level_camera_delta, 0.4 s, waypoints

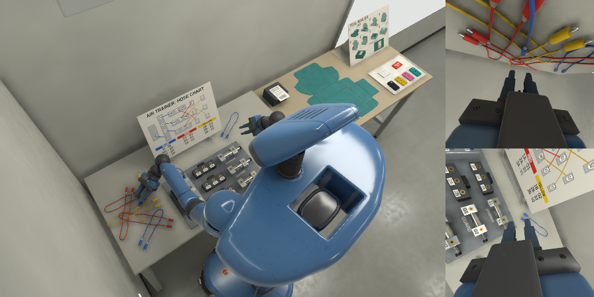R 155 1350 962, -64 74 22, -29 -49 82, 22. L -365 1512 651, -54 59 -60, 74 0 -67, 22. Base. Camera 1586, 3 85 53, 100 -4 0

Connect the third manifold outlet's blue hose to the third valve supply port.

R500501500500500500500 L501531499500500500511
